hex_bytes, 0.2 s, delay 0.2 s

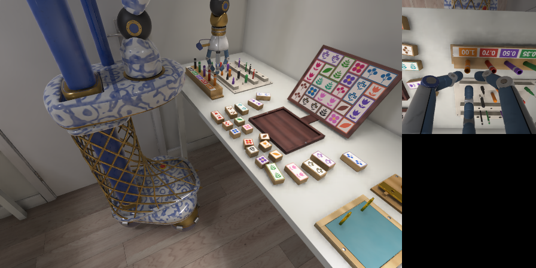R 68 394 905, 0 100 0, 4 0 100, 26, tips 0 -22 146, 18 10 146, -18 10 146. Base. Camera 1312, -1 65 76, 100 2 0

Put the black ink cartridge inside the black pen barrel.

62895D80E8048086E8CF78008008008008008007F2807808800800800
